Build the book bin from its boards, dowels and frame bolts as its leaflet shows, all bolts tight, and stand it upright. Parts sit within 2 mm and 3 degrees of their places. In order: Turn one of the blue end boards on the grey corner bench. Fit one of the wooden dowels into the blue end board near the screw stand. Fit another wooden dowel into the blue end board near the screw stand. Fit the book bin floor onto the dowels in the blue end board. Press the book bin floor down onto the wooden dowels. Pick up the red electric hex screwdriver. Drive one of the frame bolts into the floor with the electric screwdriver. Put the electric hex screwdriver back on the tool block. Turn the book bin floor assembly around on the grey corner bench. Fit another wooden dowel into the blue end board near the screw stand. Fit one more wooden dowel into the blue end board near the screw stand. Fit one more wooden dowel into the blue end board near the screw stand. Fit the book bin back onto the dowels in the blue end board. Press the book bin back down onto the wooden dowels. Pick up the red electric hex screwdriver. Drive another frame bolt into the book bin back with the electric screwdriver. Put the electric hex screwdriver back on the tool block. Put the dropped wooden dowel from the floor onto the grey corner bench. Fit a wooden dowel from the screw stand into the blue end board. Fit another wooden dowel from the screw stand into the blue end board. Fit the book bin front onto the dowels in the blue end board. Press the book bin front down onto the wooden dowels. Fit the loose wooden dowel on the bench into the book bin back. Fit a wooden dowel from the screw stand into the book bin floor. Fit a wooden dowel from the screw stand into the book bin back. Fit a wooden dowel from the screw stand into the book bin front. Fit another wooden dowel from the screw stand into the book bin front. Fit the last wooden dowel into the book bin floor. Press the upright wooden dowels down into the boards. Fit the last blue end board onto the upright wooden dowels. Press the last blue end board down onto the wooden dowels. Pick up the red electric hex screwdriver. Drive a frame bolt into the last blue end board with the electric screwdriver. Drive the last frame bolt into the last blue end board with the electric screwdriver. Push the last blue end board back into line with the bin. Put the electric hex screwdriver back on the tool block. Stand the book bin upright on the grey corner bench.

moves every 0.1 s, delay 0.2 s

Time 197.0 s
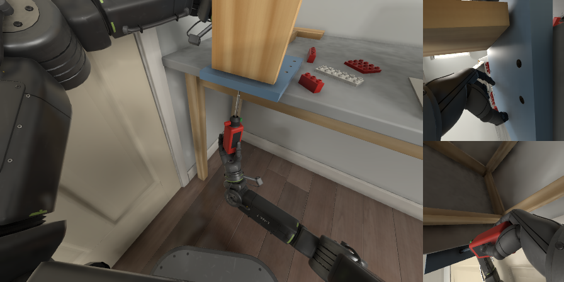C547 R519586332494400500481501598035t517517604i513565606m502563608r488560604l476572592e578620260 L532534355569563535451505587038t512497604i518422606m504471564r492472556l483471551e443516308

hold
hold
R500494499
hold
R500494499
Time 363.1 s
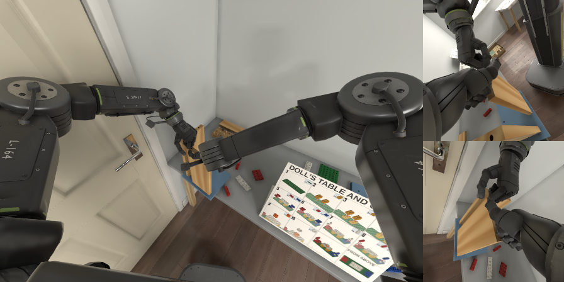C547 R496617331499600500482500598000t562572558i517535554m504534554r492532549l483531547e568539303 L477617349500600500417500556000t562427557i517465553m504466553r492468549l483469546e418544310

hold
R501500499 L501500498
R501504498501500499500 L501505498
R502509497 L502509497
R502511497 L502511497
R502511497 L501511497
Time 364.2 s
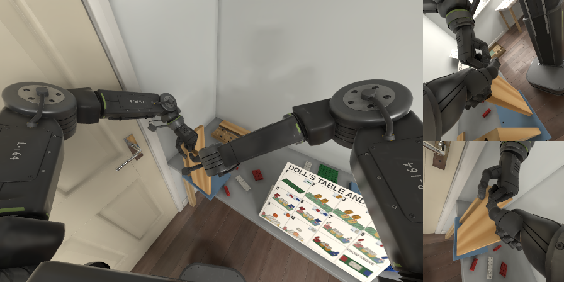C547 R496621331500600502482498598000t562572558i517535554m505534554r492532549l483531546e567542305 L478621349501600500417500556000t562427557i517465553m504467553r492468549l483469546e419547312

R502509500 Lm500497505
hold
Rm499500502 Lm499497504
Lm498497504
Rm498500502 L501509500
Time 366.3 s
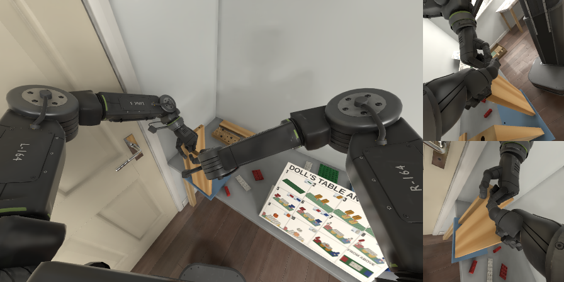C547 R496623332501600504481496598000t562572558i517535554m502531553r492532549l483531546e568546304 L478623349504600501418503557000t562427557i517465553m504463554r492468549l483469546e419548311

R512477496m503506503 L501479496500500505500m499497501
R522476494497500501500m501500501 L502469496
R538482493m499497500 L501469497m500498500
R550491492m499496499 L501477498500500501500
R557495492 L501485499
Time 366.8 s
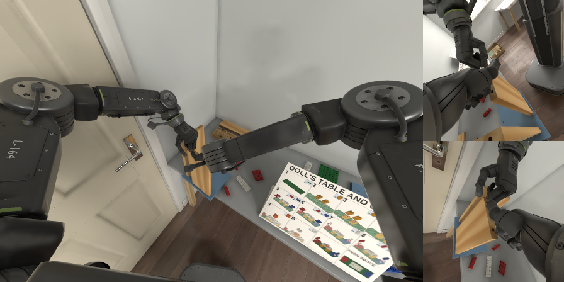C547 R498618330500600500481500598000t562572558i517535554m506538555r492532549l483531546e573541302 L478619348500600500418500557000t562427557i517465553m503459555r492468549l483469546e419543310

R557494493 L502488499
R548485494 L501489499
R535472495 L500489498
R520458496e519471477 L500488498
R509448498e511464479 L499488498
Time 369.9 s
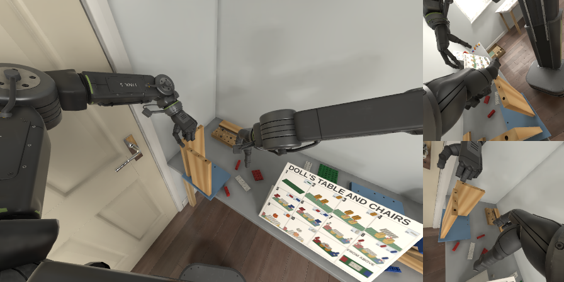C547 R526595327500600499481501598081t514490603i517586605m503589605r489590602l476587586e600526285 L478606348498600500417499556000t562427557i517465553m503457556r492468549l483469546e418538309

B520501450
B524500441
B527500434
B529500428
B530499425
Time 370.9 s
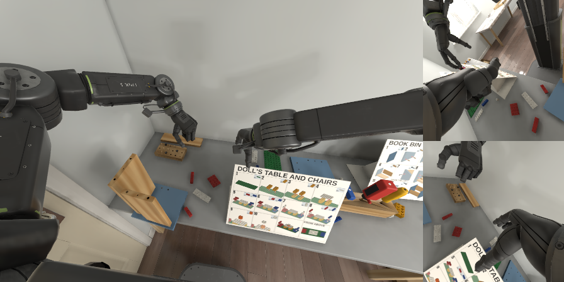C547 R526595327500600498481501598081t512490603i517586605m503589605r489590602l476588586e600526284 L478606348498600500417499556000t562427557i517465553m503457556r492468549l483469546e417538309

B521500447
L500498497 B517500457
B513500468
B508500480
B503500492
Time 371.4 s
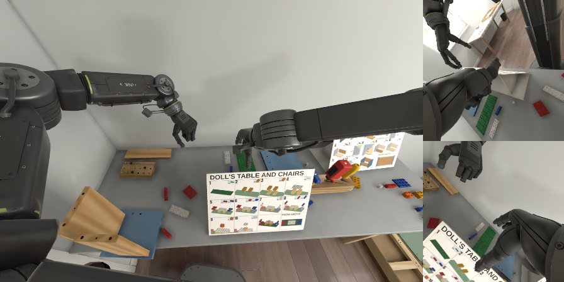C547 R526595326499600498481501598081t512490603i517586605m503589605r489590602l476588586e600525283 L477606348498600500418499557000t562427557i517465553m503457556r492468549l483469546e418537310

hold
hold
B500500500
hold
hold
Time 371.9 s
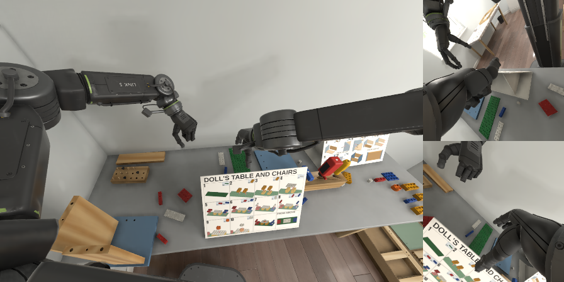C547 R526595327500600499481501598081t512490603i517586605m503589605r489590602l476588586e600526284 L478605348498600500417499556000t562427557i517465553m503457556r492468549l483469546e417537309

hold
R521499503500507500500t500505501i500499500m500498500r500498500l500499501 L500500498
R543499507500515500500t500509501i500494500m500492500r500492500l500495503 L499501498
R559499511500520500500t500509501i500491500m500488500r500488500l501491505 L500503498
R564500512500522500500t500506500m500495500r500495500 L501503499
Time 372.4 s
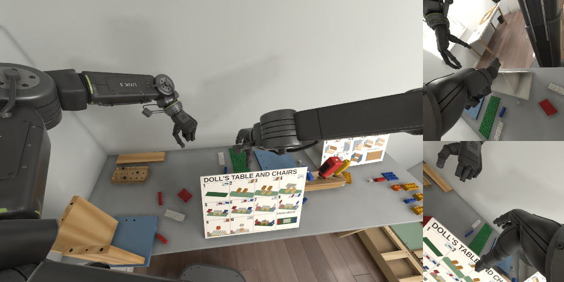C547 R527595327500600498483501599081t513491603i517586605m503589605r489590602l476588586e601526283 L478606348498600500417499556000t562427557i517465553m503457556r492468549l483469546e417538309

R565500513501522499500t500504500i500498499m500495500r500495500l500496502e526507473 L501503499
R564500513501522499500t500505500m500499500l500498501e523507474 L499503499
R563499512500522499500t500501500m500497500e520507476 L498504499
R562499512500522499500e518509478 L498504499
R563499512500522499500m500499500e514508481 L499504499
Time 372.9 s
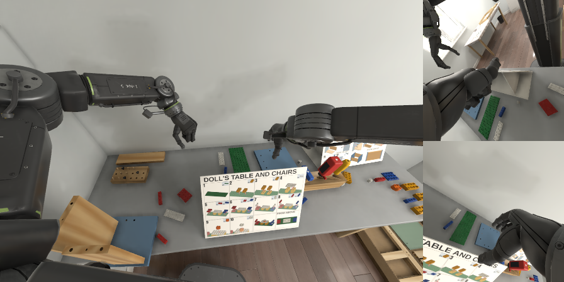C547 R554595333499600499514501599064t513501604i517577605m504579605r489579602l477579590e613529272 L477607348498600500418499557000t562427557i517465553m503457556r492468549l483469546e417538309

R564499513500522499500e511507484 L500503499
R564499513500522499500 L500503499500500499500
R563499513500522499500 L499503499
R563499512501523499500 L499503499
R563499512501523499500 L499503499
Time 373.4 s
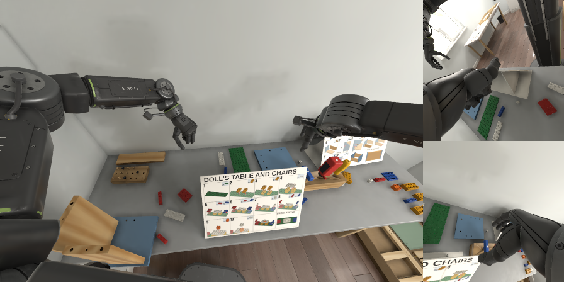C547 R581595339498600499546502589063t513501604i517578605m504577605r489578602l477578590e620533262 L477609348499600500418499557000t562427557i517465553m503457556r492468549l483469546e417539309

R563499512500522498500 L499503498
R563499513500522498500e498501505 L499503498
R563499513500522499500e496500508 L499504499
R562500513501522499500e494500513 L498504499
R557504511501522499500 L498504499
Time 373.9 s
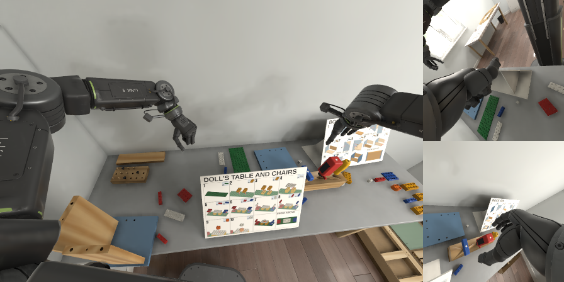C547 R609595345499600499572502569063t513501604i517578605m504577605r489578602l477578590e622536260 L477611348499600500417499556000t562427557i517465553m503457556r492468549l483469546e417540309

R550511510501521498500 L498503499
R538524507501521498500 L499503499
R526536505501520498500 L499503499
R514548503501520499500 L499503499501500499500
R505556501500519499500 L499503499
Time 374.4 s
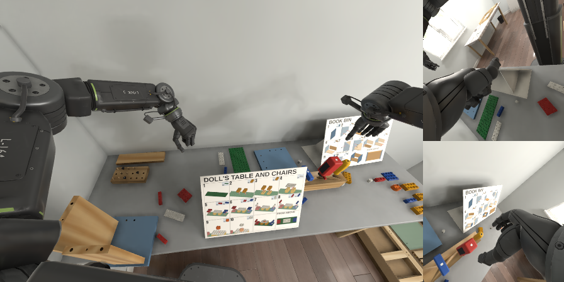C547 R631598350499600499589501545064t513501604i517578605m504577605r489578602l477578590e619538266 L476612348499600500417499556000t562427557i517465553m503457556r492468549l483469546e417541310

R500562500500519499500 L498503498
R498560499501517499500 L498503498
R498542499501512499500
L499501499
R499506498
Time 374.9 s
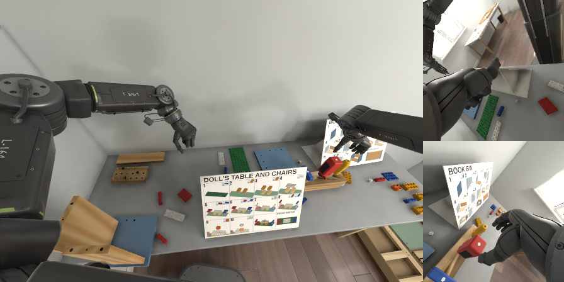C547 R637623351499600500599501515064t513501604i517578605m504577605r489578602l477578590e613549277 L476614348500600501417500557000t562427557i517465553m503457556r492468549l483469546e416542309

R499500498
hold
hold
hold
hold
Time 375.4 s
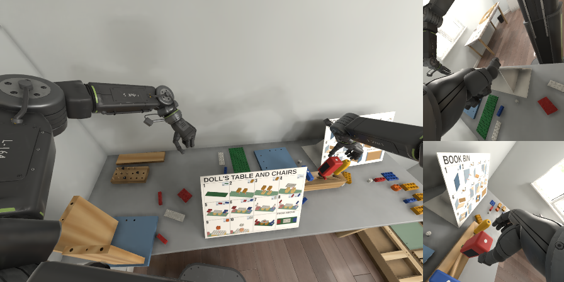C547 R636629351500600500600500510064t513501604i517578605m504577605r489578602l477578590e612552280 L476614348500600501417500556000t562427557i517465553m503457556r492468549l483469546e416542310

R499498499 L499499500
R499498499
hold
hold
hold
R501509500
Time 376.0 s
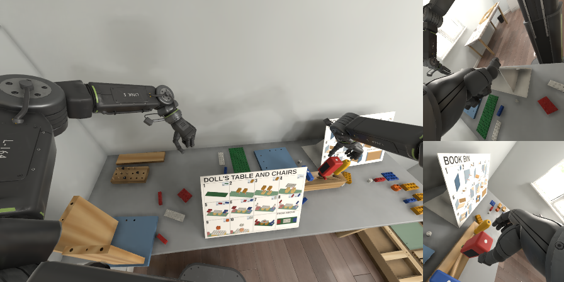C547 R636629352500600500600500510064t513501604i517578605m504577605r489578602l477578590e612552280 L476614349500600501417500556000t562427557i517465553m503457556r492468549l483469546e417543310

R503520501
R503527501e491523510
R501528501e491524507 L500500499
R500527500e490522509
R500526498e490520508
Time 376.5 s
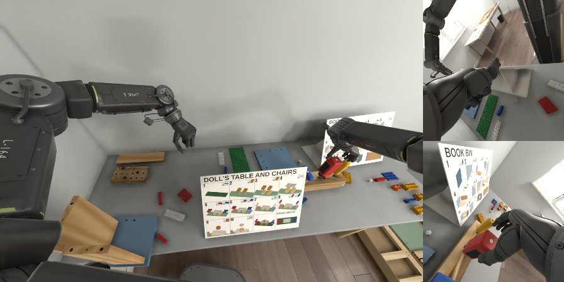C547 R637635352500600500600500510064t513501604i517578605m504577605r489578602l477578590e610556281 L476614349500600501417500556000t562427557i517465553m503457556r492468549l483469546e417542310

R499526498
R499524498
R499516499
hold
hold
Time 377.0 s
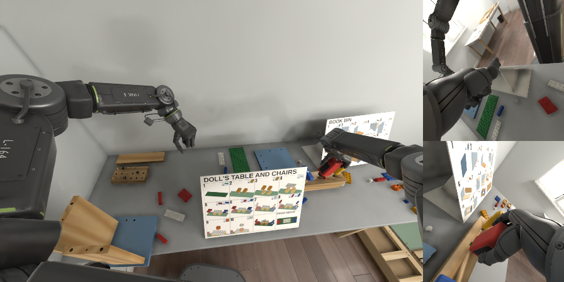C547 R637647352500600500600500510064t513501604i517578605m504577605r489578602l477578590e606564284 L476614349500600501417500556000t562427557i517465553m503457556r492468549l483469546e417543310

R499499498500500500500
hold
Rt500504500i500496500m500497500r500497500l500498501
Rt500506500i500494500m500495500r500495500l500495501
Ri500494500m500495500r500495500
Rt500505500i500494500m500495500r500495500l500495500
Rt500505500i500494500m500495500r500495500l500495500
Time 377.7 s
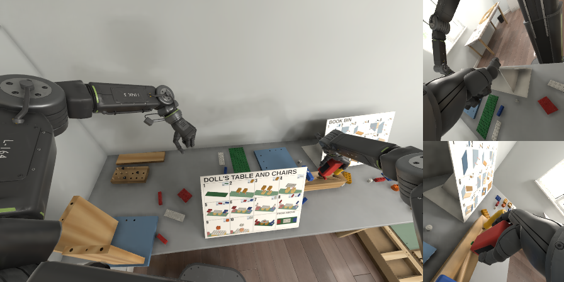C547 R638648352500600500600500510058t513504604i517575605m504575605r489576602l477576591e606566284 L476614349500600501417500556000t562427557i517465553m503457556r492468549l483469546e417543310

Rt500505500i500494500m500495500r500495500l500494500
Rt500505500i500495500m500495500r500495500l500494500
Rt500504500i501495500m500495500r500495500l500494500
Rt500504500i501495500m500495500r500495500l500494500
Rt500499500i500501500m500495500r500495500l500494500
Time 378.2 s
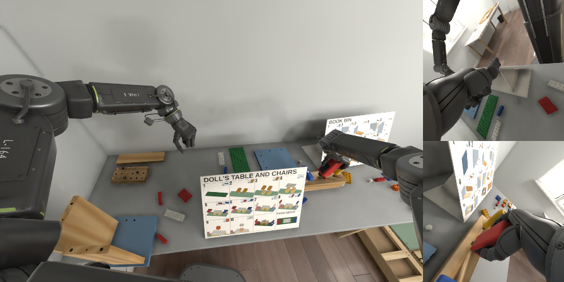C547 R638648352500600500600500510043t513511604i517566605m504568605r489568602l477567592e606566284 L476614349500600501417500556000t562427557i517465553m503457556r492468549l483469546e417543310

Ri500501500m500498500r500495500l500495500
Rt501516497i499493499m500497499l500499500
Rt502534491i499483497m500494498
Rt504544483i499478494m500490497r500495499
Rt503541484m500489497
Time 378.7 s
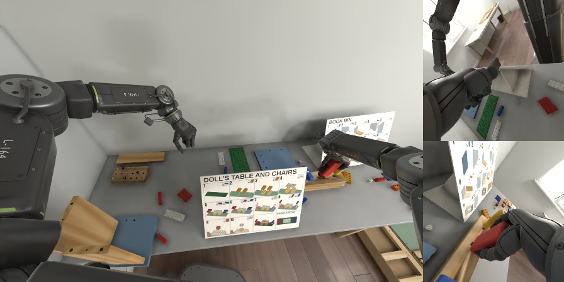C547 R638648352500600500600500510041t513510604i518565605m504563605r489562602l477559592e606566284 L476614349500600501417500556000t562427557i517465553m503457556r492468549l483469546e417543310

Rt503541483i500475493m500486496r501493498l500498500
Rt503540483
hold
hold
hold
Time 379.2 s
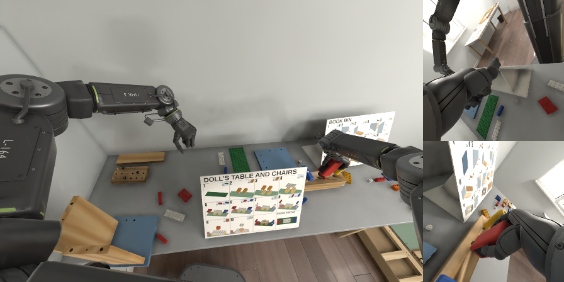C547 R638648352500600500600500510035t514515604i517563605m503563605r489562602l477559592e606566284 L476614349500600501417500556000t562427557i517465553m503457556r492468549l483469546e417543310

hold
hold
Rt501541482m501487496r500495499
hold
R499499498
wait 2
R500485498
R500472498t500540483i500475492r501494499
R500460498
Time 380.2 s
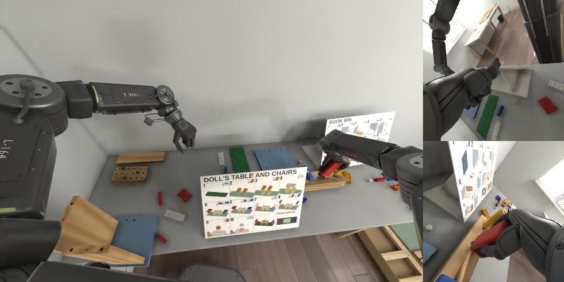C547 R637648352500600500600500510035t514515604i517564605m503563605r489563602l477558592e606566284 L476614349500600501417500556000t562427557i517465553m503457556r492468549l483469546e417543310

R499456498
R499455498
R499458499
R498471499
R499484499
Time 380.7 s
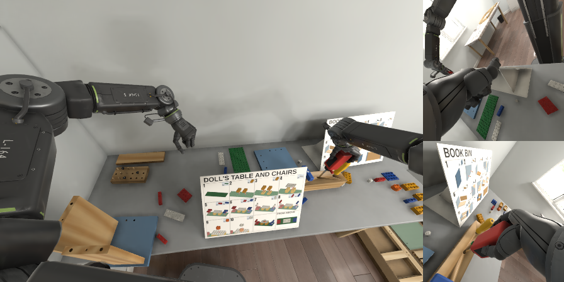C547 R638632352500600500600500510036t513515604i517563605m503563605r489563602l477558592e611556280 L476614349500600501417500556000t562427557i517465553m503457556r492468549l483469546e417543310

hold
hold
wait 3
R498498498
hold
R498498499
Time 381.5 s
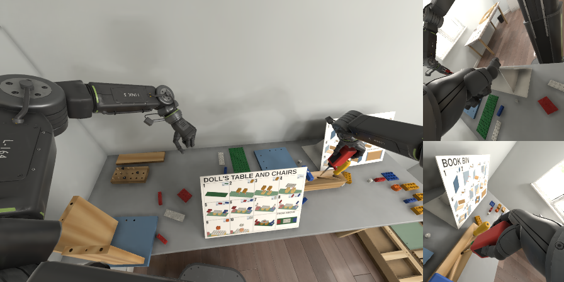C547 R638627352500600500600500510036t513515604i517563605m503563605r489563602l477558592e612553279 L476614349500600501417500556000t562427557i517465553m503457556r492468549l483469546e417543309

R498497499
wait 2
Ri501495500m500495500r500495500
Ri501494500m500494500r500493499
Rm500493499r501490498
Rt501536484i500488499m500489498r501485497
Ri500489499m500490498
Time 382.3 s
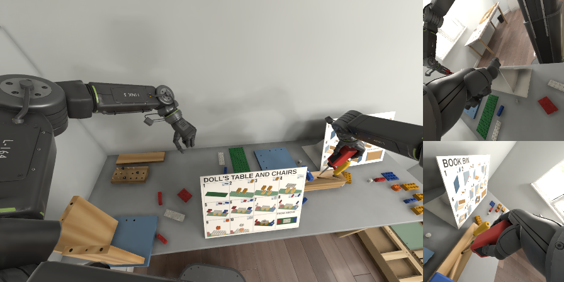C547 R637627352500600500600500510036t513518604i518567606m503567607r489566603l477558592e612553279 L476614349500600501417500556000t562427557i517465553m503457556r492468549l483469546e417543309

hold
hold
hold
hold
R491478498502495499500 L498495495
R483457498503489498500 L498491492
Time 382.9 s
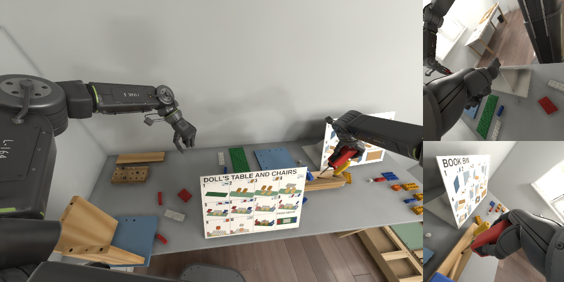C547 R637627352500600500600500510036t513518604i518567606m503567607r488565603l477558592e612553279 L476614349500600501417500556000t562427557i517465553m503457556r492468549l483469546e417543309

R477441497504485497500 L498487490
R474437496504484497500 L497486489
R474437497505483497500 L497487489
R474438498505483498500e508475480 L498487490
R475438499504483498500 L498487491
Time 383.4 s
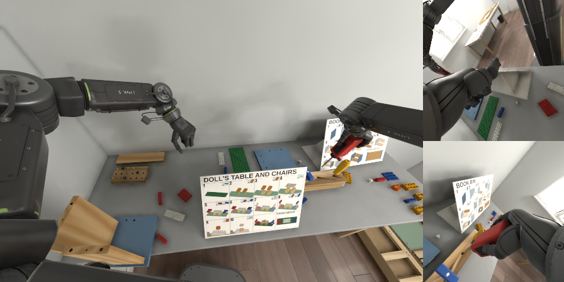C547 R630608352503600505596496527036t513518604i518567606m502567607r488565603l477558592e617544272 L476610346500600501418499557000t562427557i517465553m503457556r492468549l483469546e414540308

R475438499504484497500 L498487490
R475438498504484497500 L498487489
R475437497505483497500 L498487489
R475437497505483498500 L498487490
R475437497504483498500 L498487490
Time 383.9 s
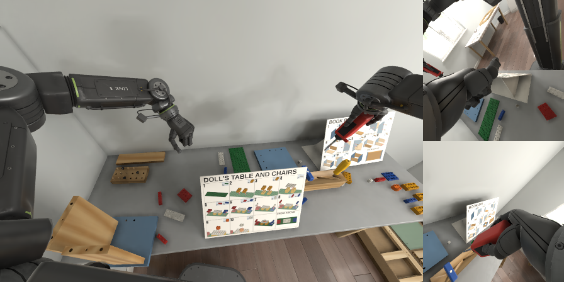C547 R619582352505599513587489549036t513518604i518567606m502567607r488565603l477558592e620535262 L476605342500600501417499556000t562427557i517465553m503457556r492468549l483469546e411537305

R475438498504483497500e496478491 L498487490
R475438498505483497500e494474491 L498487490
R475438498505484497500e493475492 L497487490
R475439498505484497500e493479495 L497487490
R475444497505483497500 L498487489
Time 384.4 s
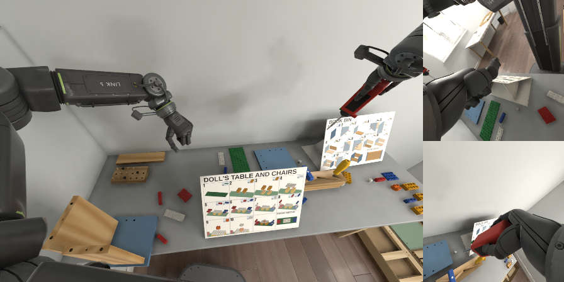C547 R609556352504598521571482568036t513518604i518567606m502567607r488565603l477558592e620527256 L475600338500600501417500556000t562427557i517465553m503457556r492468549l483469546e408534303

R474451497505483497500 L498487490
R473466498505482497500 L499487490
R472482498506481497500 L499487490
R470499498506479497500 L498487490
R469511497506478497500 L498487490
